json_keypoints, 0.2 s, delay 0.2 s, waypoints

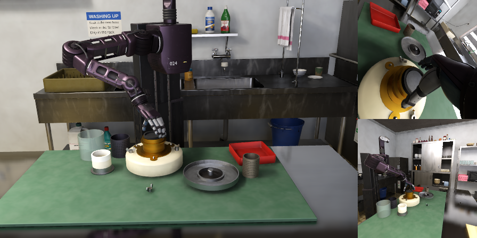R 368 -268 148, 0 0 -100, 94 33 0, 81, tips 12 -14 102, 18 92 103, 3 92 104, -11 93 100, -24 90 84. Base. Camera 1441 -785 601, -82 48 -32, 51 86 -2
{"arm": {"points": [368.4, -267.8, 268.2, 320.9, -284.6, 148.3, 415.7, -251.1, 148.2], "thumb": [12.5, -14.3, 101.5], "index": [17.5, 91.7, 102.8], "middle": [3.2, 92.5, 104.0], "ring": [-10.5, 92.8, 100.2], "little": [-23.6, 89.7, 84.4]}, "base": [0.0, 0.0, 0.000]}

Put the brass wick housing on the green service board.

{"arm": {"points": [368.1, -267.7, 252.7, 320.6, -284.2, 132.8, 415.8, -251.6, 132.7], "thumb": [12.6, -11.2, 102.9], "index": [17.5, 89.3, 103.4], "middle": [3.2, 90.4, 105.0], "ring": [-10.5, 90.7, 101.3], "little": [-23.6, 87.0, 86.0]}, "base": [-0.1, 0.0, 0.000]}
